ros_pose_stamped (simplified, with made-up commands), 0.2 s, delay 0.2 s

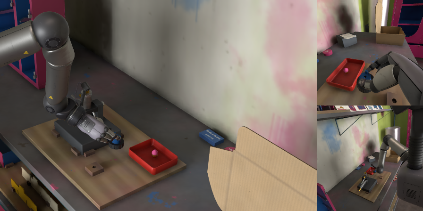R 477 -309 115, 75 -10 -65, -13 -99 0, 11, tips 13 21 104, 13 53 105, 5 37 53, -8 35 47. Base. Camera -291 -1358 1003, 57 64 -51, 76 -64 4
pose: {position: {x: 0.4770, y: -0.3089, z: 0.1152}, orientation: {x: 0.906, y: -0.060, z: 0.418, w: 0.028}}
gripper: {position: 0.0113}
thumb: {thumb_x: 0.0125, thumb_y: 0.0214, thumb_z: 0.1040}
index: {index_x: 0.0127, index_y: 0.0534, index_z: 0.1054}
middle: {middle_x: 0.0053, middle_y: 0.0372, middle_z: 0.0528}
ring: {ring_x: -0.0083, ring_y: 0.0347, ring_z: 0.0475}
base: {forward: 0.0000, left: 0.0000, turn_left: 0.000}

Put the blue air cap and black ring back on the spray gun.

pose: {position: {x: 0.4807, y: -0.2435, z: 0.2153}, orientation: {x: 0.906, y: -0.039, z: 0.420, w: 0.020}}
gripper: {position: 0.0000}
thumb: {thumb_x: 0.0141, thumb_y: 0.0377, thumb_z: 0.0993}
index: {index_x: 0.0156, index_y: 0.0365, index_z: 0.0995}
middle: {middle_x: 0.0053, middle_y: 0.0377, middle_z: 0.0528}
ring: {ring_x: -0.0083, ring_y: 0.0356, ring_z: 0.0465}
base: {forward: 0.0000, left: -0.0001, turn_left: 0.000}
